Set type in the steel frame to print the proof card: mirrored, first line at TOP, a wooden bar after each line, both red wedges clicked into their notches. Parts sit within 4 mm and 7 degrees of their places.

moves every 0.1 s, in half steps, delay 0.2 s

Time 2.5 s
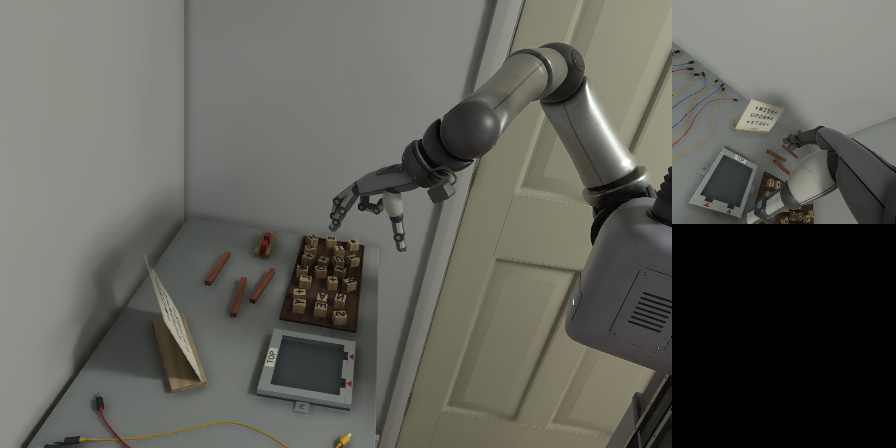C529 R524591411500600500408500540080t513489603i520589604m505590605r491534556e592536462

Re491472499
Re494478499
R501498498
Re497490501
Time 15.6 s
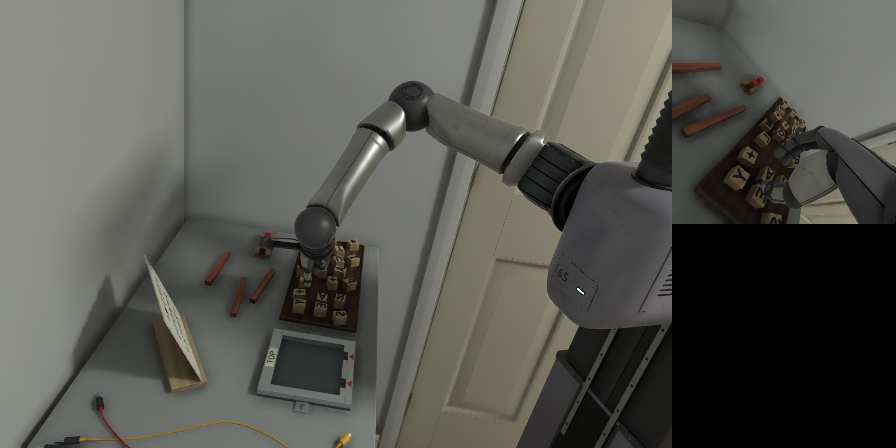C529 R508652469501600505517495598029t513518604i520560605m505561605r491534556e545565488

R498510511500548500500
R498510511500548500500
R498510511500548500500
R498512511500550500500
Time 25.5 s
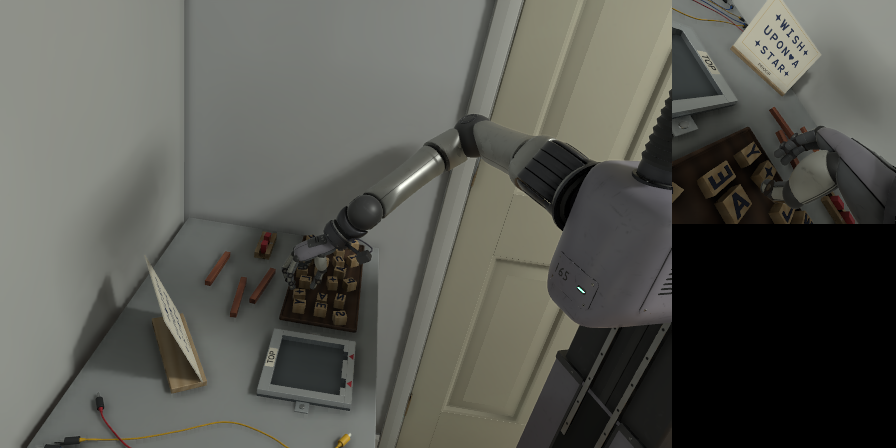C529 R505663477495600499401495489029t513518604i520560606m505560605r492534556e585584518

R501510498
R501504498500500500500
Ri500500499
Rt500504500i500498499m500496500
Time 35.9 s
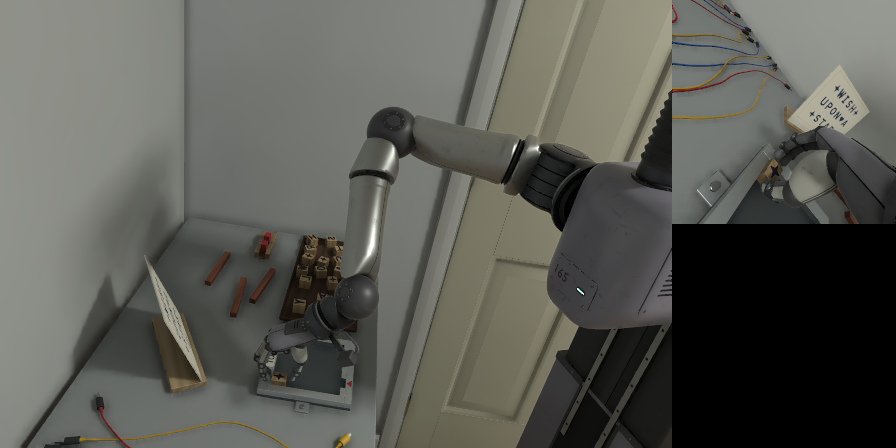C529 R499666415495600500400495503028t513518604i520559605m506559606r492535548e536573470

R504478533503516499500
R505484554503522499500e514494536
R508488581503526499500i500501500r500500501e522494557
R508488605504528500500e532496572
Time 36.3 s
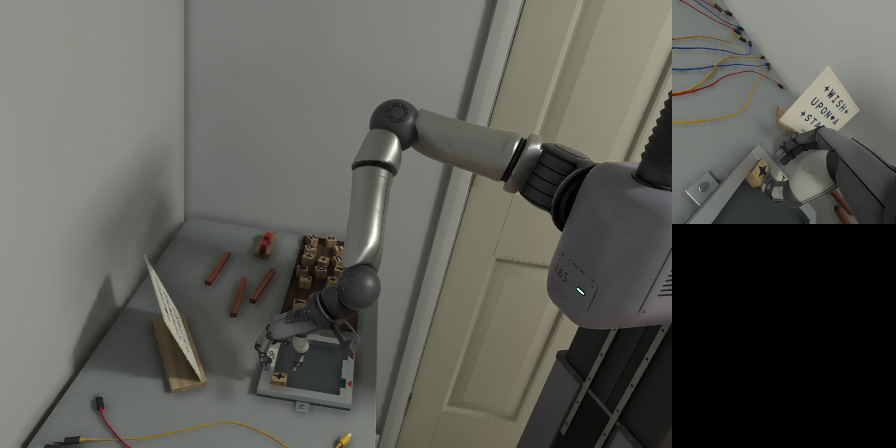C529 R499662417495600501400495506028t512518605i520559605m506560606r492534554e536570472

R509488619504528500500
R512488625503528499500
R511488627503528499500
R511490627504528498500
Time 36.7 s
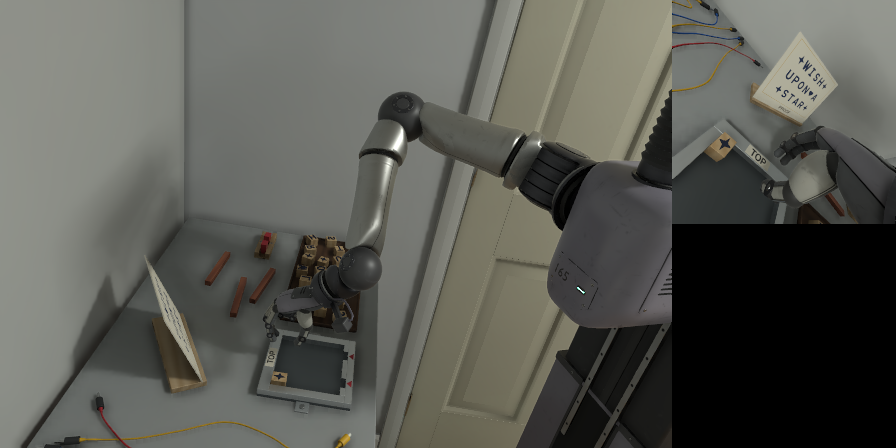C529 R500660434496600503403495523029t513518604i520560605m506560606r492534555e541569484

R511492627505526499500e569510580
R511494627505526499500e578518581
R510496629504528500500
R510498629503528499500
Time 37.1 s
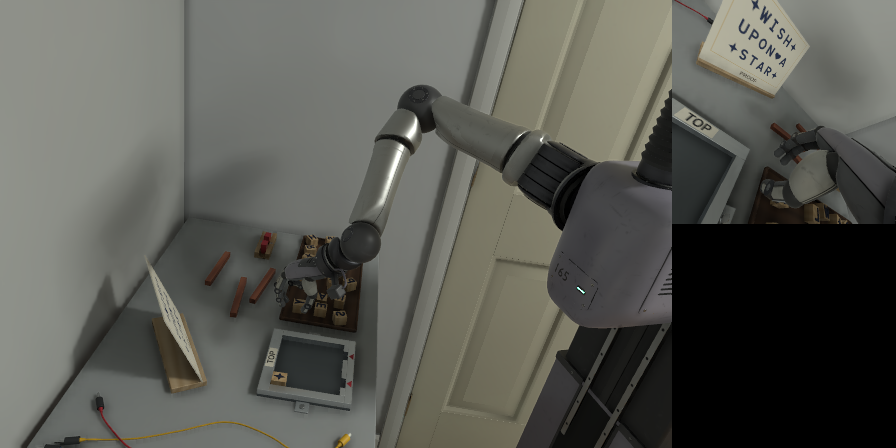C529 R502658457497600506408495538029t513518604i520560605m506560606r492534555e552568498

R510500629504528498500
R510502629504528498500
R511504627504528498500
R510506629504528498500
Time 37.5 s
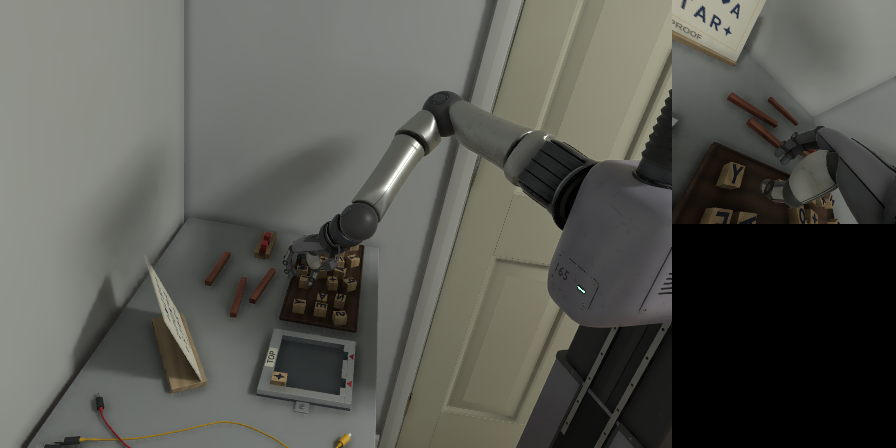C529 R504658479499600508415495553029t513518604i520560605m506560606r492534555e567573511

R510508629504526498500
R508508628504526498500
R510510629504528498500
R509510626504528498500
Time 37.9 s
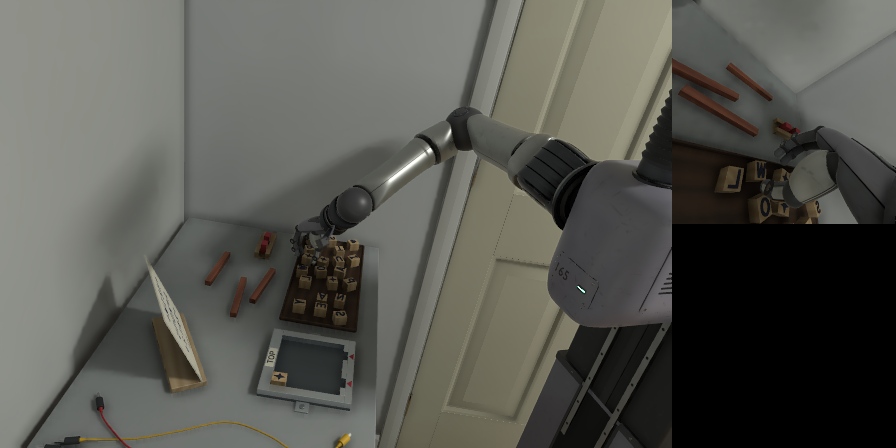C529 R506659502502600509425495566029t513518604i520560605m506560606r492534555e581582517

R509510614504528498500
R507508599503526499500
R505506575503524499500
R504504553503520499500
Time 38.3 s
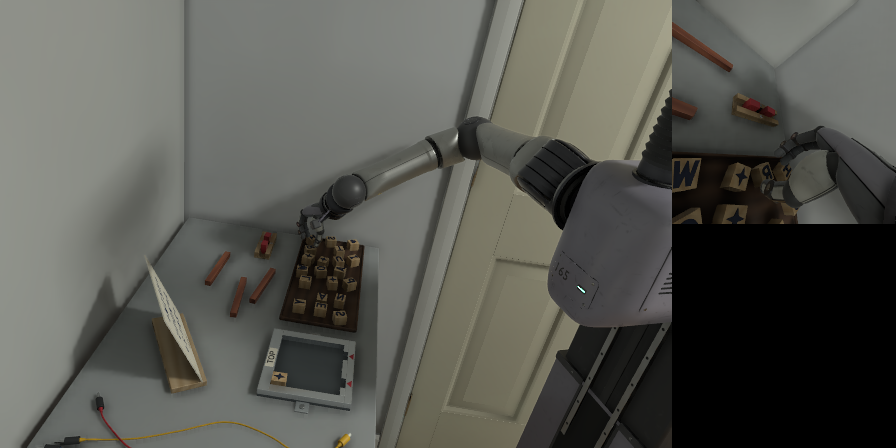C529 R507660521505599510435496576029t513518604i520560605m506560606r492534555e587586518

R501500531503514499500
R500500516501510498500
R500498507
hold
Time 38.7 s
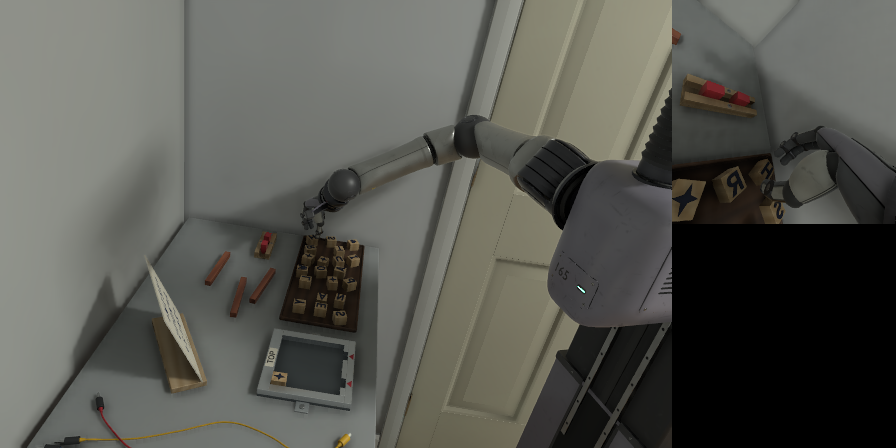C529 R508662534507599510446495584029t513518604i520560605m506560606r492534555e585584518

hold
R501498498
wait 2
R501508498502502501500
R501516498
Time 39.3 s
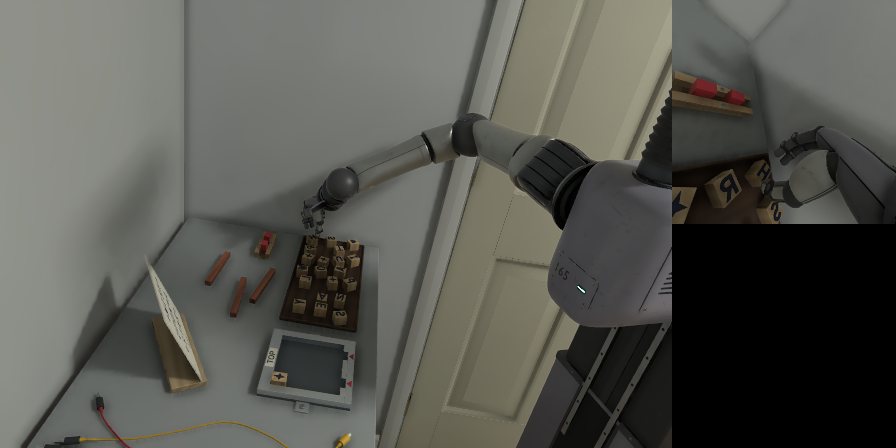C529 R508662536508599510448495586029t513518604i520560605m506560606r492534555e584584518

R501522498
R501524498
R501522498
R500516500
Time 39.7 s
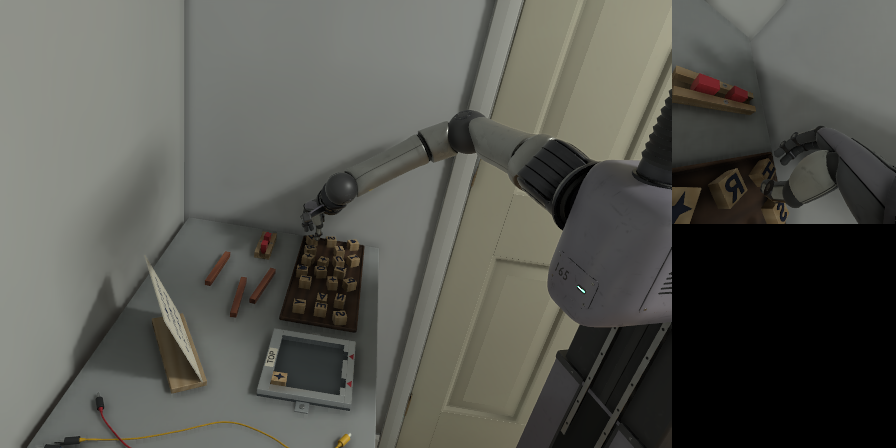C529 R508665536508599511449495586029t513518604i520560605m506560606r492534555e582582517

R500510500
R501504498
hold
Rt500504500i499495500m500495500
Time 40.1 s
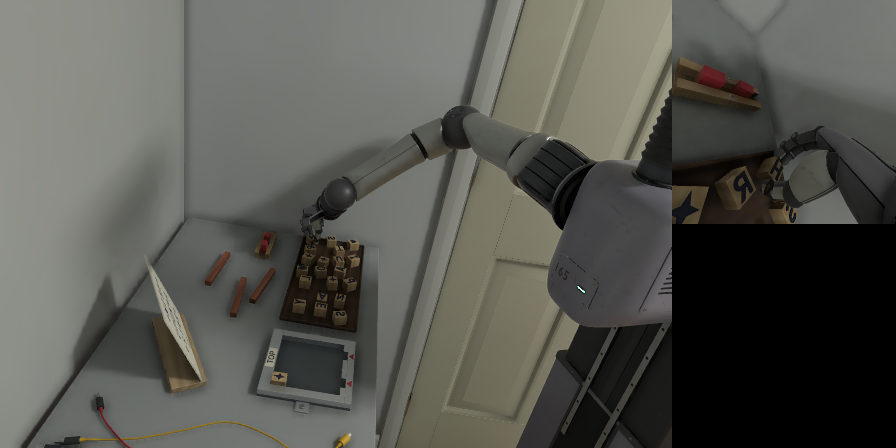C529 R508668536508599511449495586029t513518604i520560605m506560606r492534555e578580516

Rt500505500m500494500
Rt500505500i500494500m500494500
Rt500502500i500494500m500494500
Ri500499500m500498499
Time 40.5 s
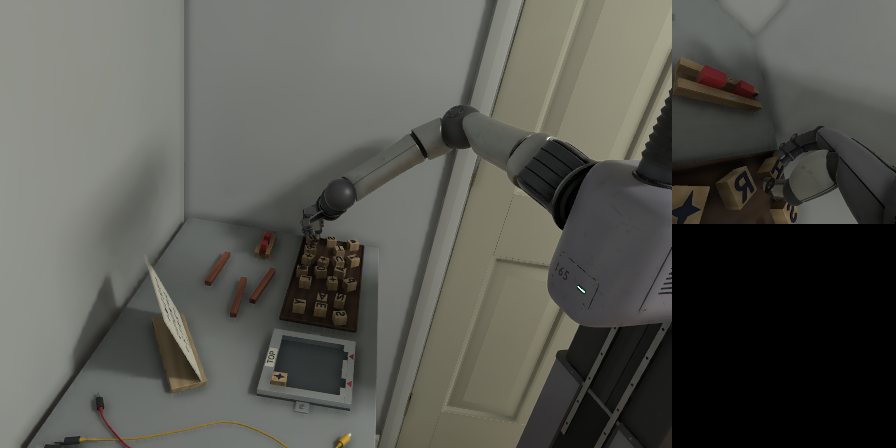C529 R508668536508599511449495586022t513521605i520557606m506556606r492534555e578580516

Rt500507498i499498499m499497498r500500499
R501498498t501511497i499498498m499496497r500500497
R501492498
R501482498i500495499m500495499
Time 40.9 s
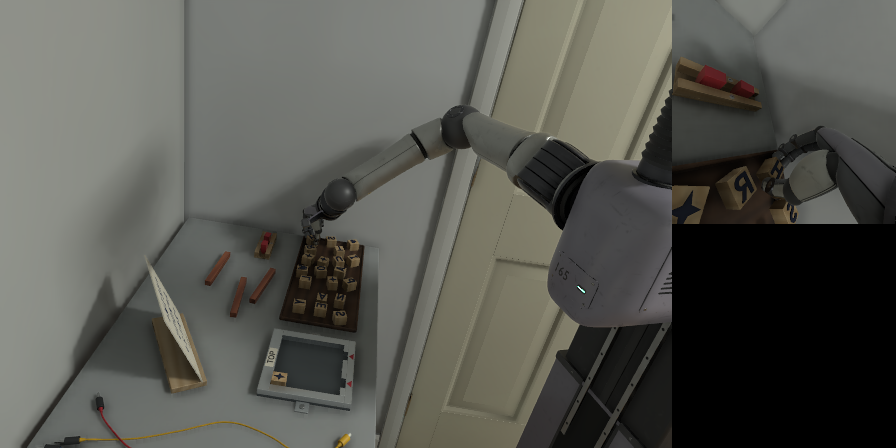C529 R508668536508599511449495586021t513521605i520555605m505555605r492534555e578580516

R501468498r500500498
R500458496t500509498r500500498
R501456491500496500500m500494498r500500498
R499460481500490500500
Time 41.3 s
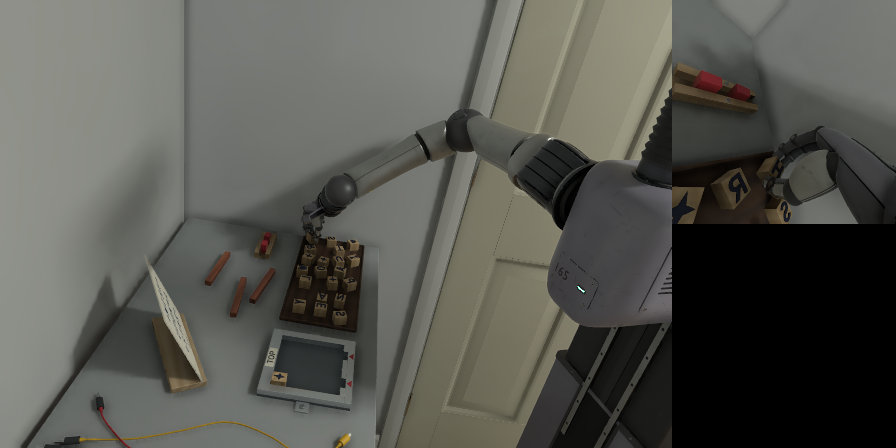C529 R508665536508599511449495586020t513522604i520555605m505555606r492534551e580581517

R499470462500484500500r500500498
R498480441500478500500
R496486412500474500500
R493488389500472500500r500501499
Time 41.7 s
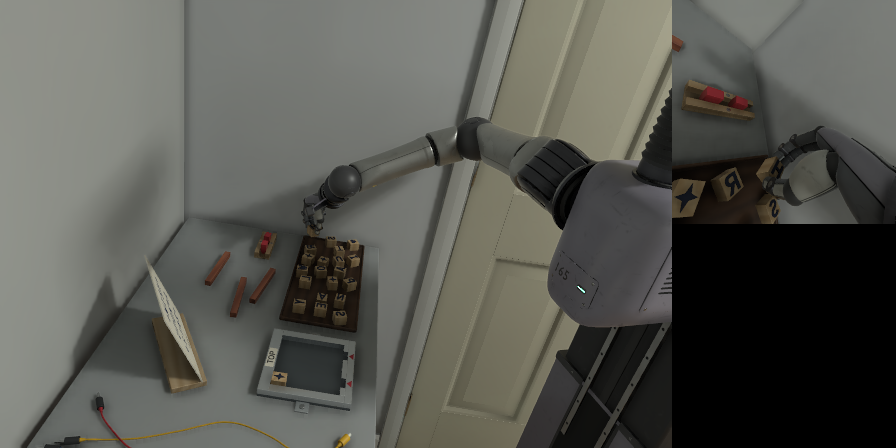C529 R508659532507599511444495583020t513522604i520555605m506555606r492534549e587586518

R492490372500470500500
R492490363500470500500
R493490361500472500500
R493492361500472500500r500501499
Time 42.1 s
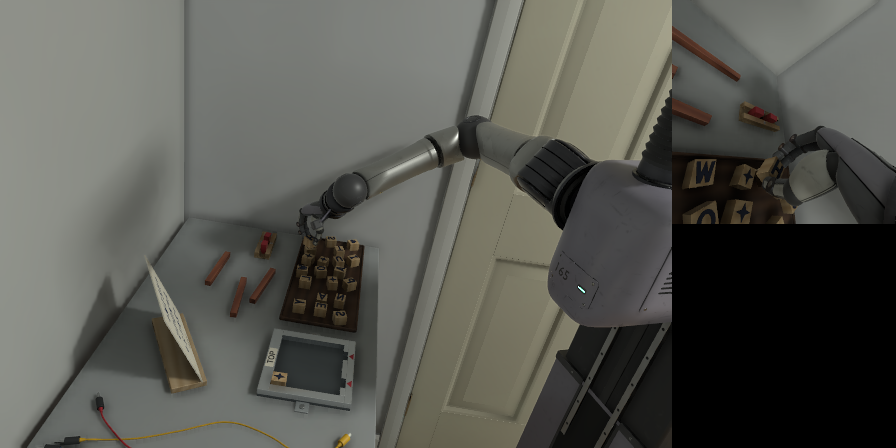C529 R507657516505599512433494574020t513522604i520555605m506555606r492534548e586585518

R493494361500472500500
R493496361500470500500
R493498361498470499500
R493500361498472499500
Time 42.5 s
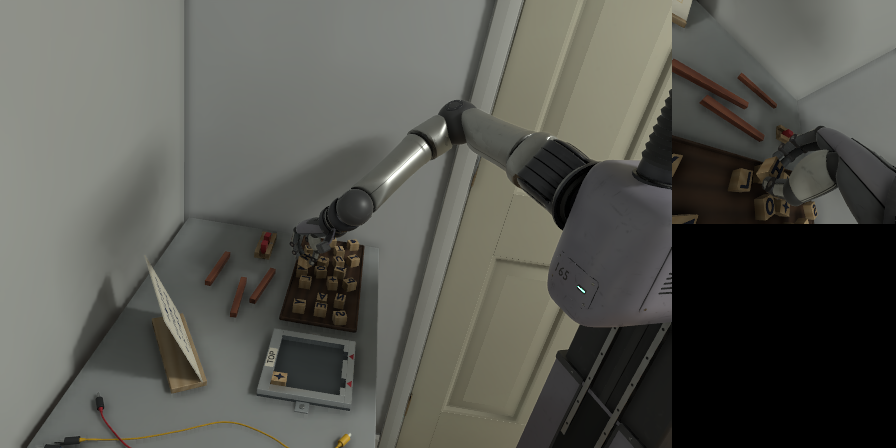C529 R505656493503599514421494561020t513522604i520555605m506555606r492535547e575577515

R494504360498472499500
R494506360500472500500
R494508360500472500500e418488410
R493510361500470500500e428498409
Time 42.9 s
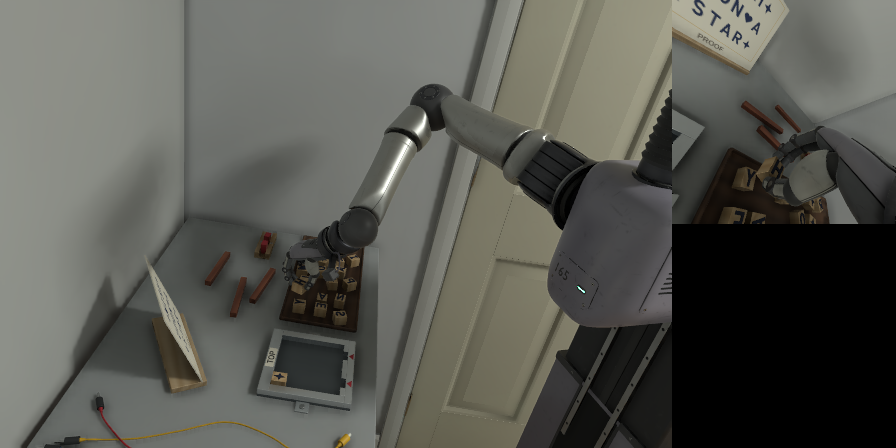C529 R503656466500599514411494545020t513522604i520555605m506555606r492536547e557568503

R493512361498470499500e436504407
R492512363498470499500e443506404
R494512376498472499500e456508414
R497510391500472500500e466512427
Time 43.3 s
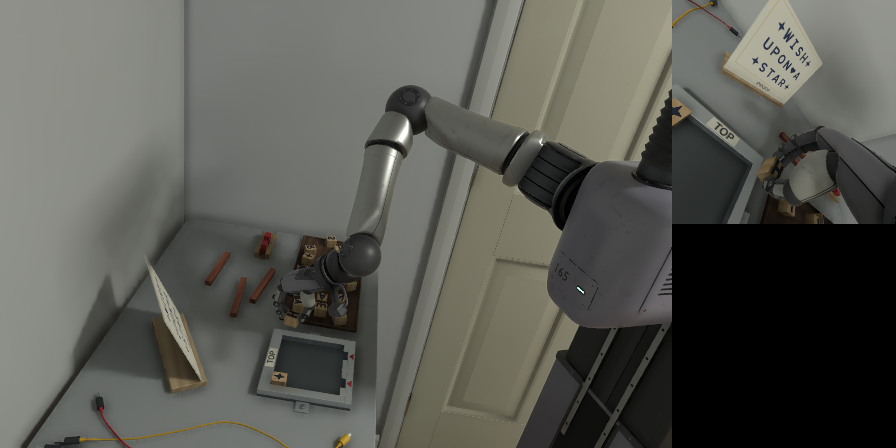C529 R502658443498599514404494529020t513522604i520555605m506555606r492536547e544567487

R496508419500474500500e479508446
R499504442499478502500
R500502465499484502500
R500500479
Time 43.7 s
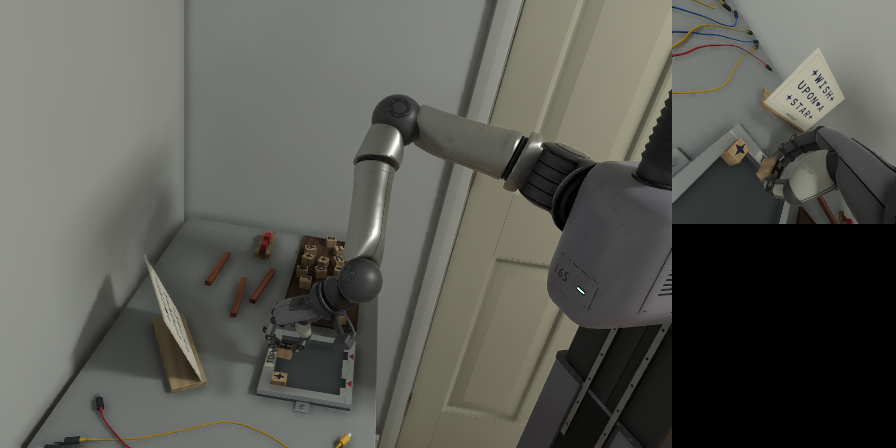C529 R500660425497599513401495513020t513522604i520555605m506555606r492536547e537568474

R502498489500496500500
hold
hold
R501498498
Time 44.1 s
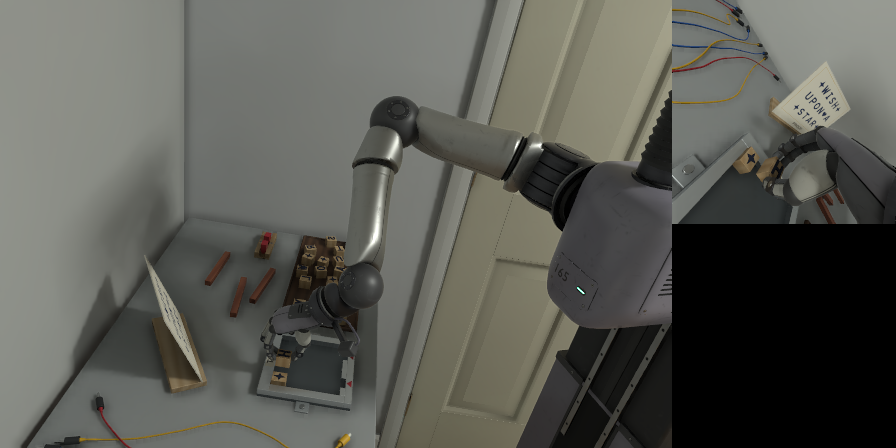C529 R500660421495599513400494507020t513522604i520555605m506555606r492536547e536569471

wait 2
R500506500500498500500
R500514500
R500524500
R501530498500498500500
R502528497
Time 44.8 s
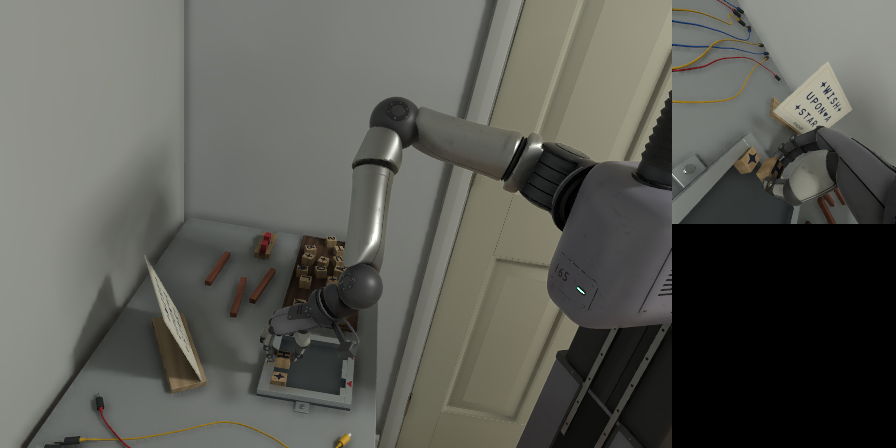C529 R500661421496599513400495507020t513522604i520555605m506555606r492536547e536569471

R501524494t502509498r500501500
R501514494
R502508492t501507499i499496499m500496499
R501504494t500503500i500499500m500499500r500499500
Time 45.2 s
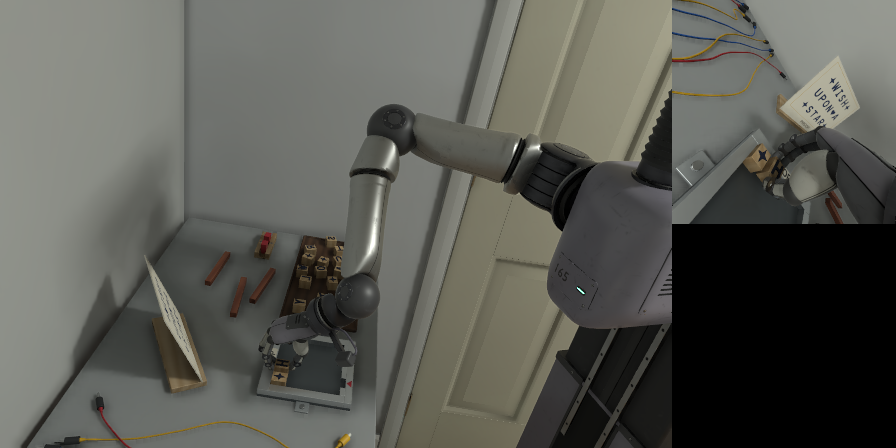C529 R500666421496599513400495506020t513522604i520555605m506555606r492536547e535572469

Rt499500500i500501500m500501500r500499500
Rt499498500i500503500m500503500
R502502497t500497500i500504500m500504500
R501496498
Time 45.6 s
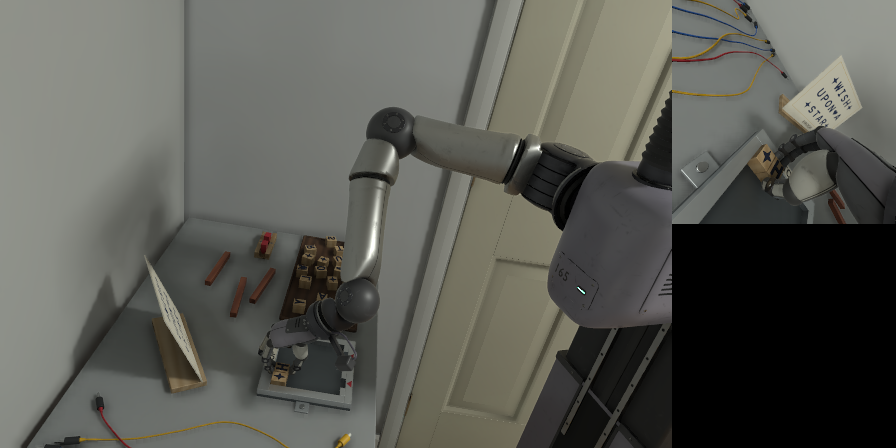C529 R500667421495599512400494506022t513520605i520555605m506555606r492536547e535573468

R501490498i501504501
R501480498t500501500i501504501
R503472499t500501499m500503499r500499503
R504470505498498499500t500501500i500501500m500502500r500498505
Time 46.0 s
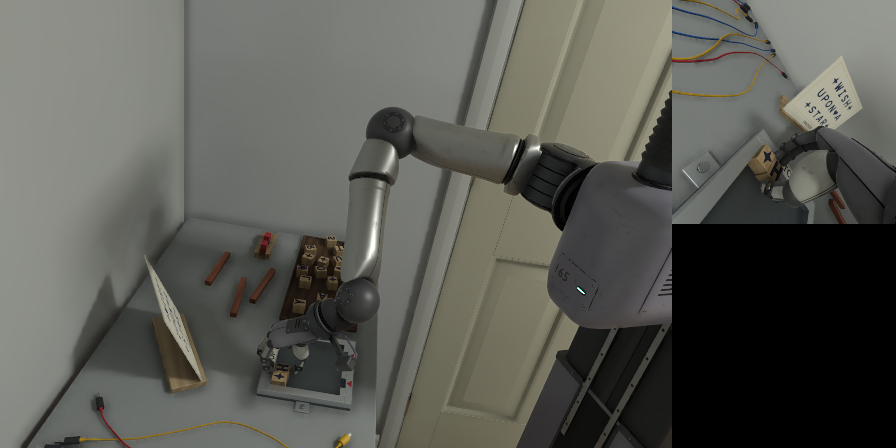C529 R500667420495599512400495506028t513518605i520558605m506558606r492536547e535572468

R509470512497496501500m500501500r500498505
R518476529496492500500r500499505e518486552
R529482545496488500500e527490572
R544486567496484500500
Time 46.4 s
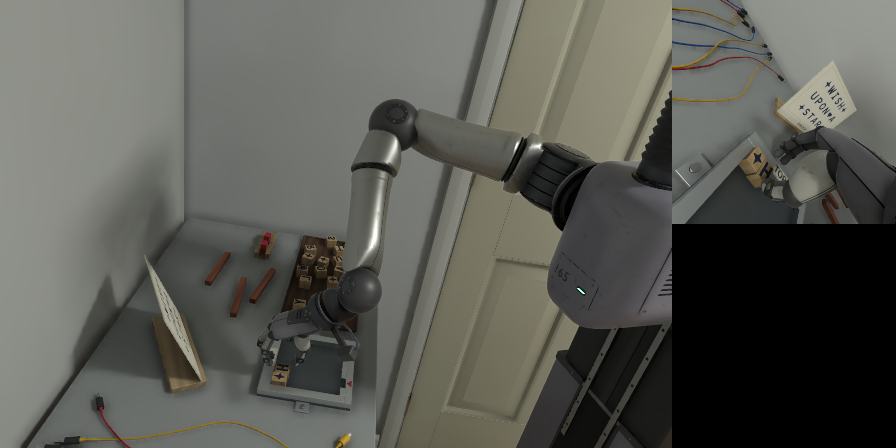C529 R500662421495599512400495505029t513519605i520560606m506561606r492534552e536569471

R554486585495484501500r500501501
R562488596493484500500
R564494600493484500500
R563500597494486499500
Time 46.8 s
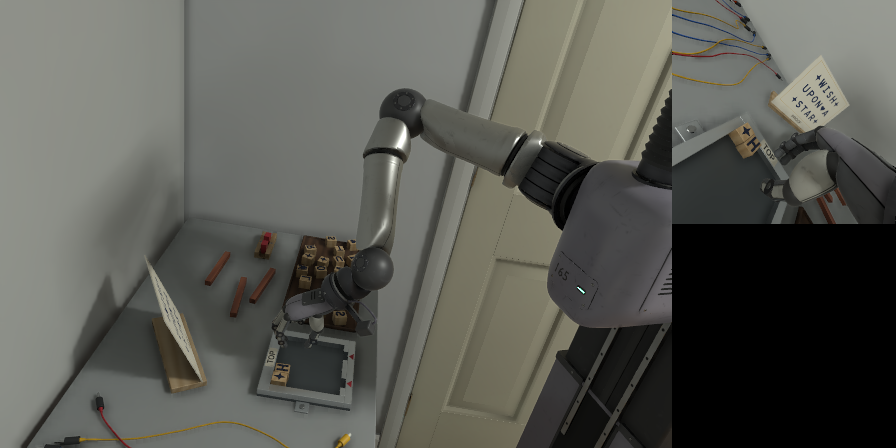C529 R506660432494599508400495497029t513519605i520560606m506560606r492533555e542567485

R561504594494486499500e653554627
R555508581494486499500e682598616
R549512563494486499500e697624588
R540512551494488499500e675610549
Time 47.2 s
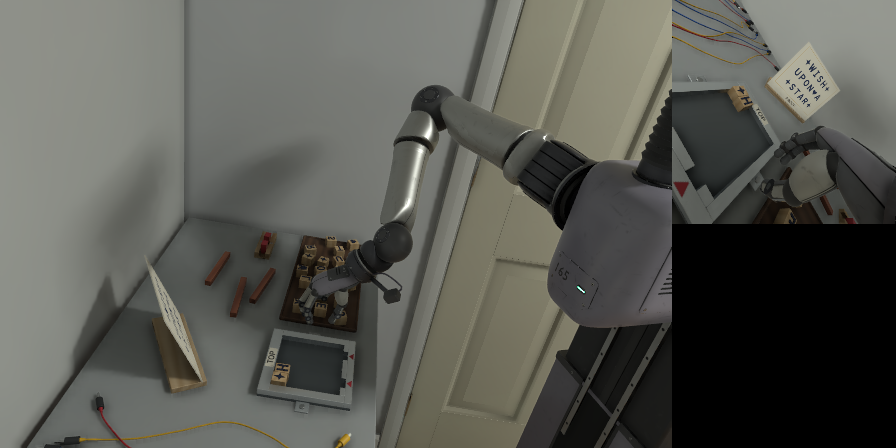C529 R517659449494600504401495488029t513519605i520560606m506560606r492534555e562570507

R529510545496490500500e636574522
R522508538498490499500e594538509
R514504527e556516503
R507502516500496500500e528506500
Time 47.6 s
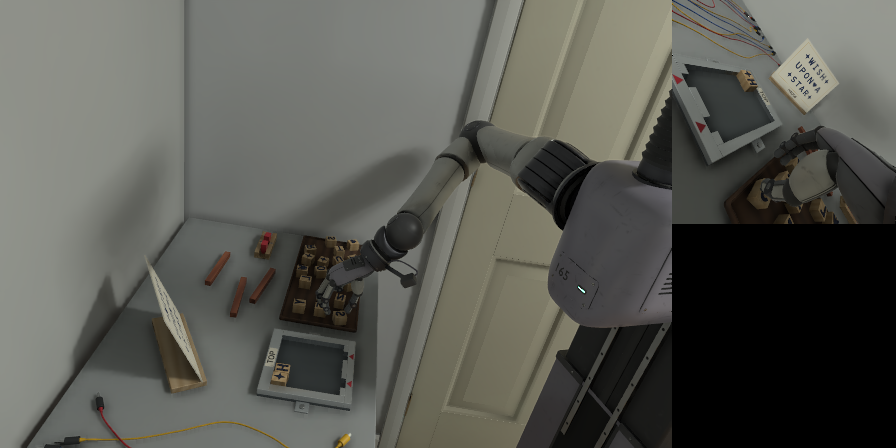C529 R523661458495600500402495482029t513519605i520560606m506560606r492534555e592588518

R503500506e515500502
Re503500499
hold
R501500498
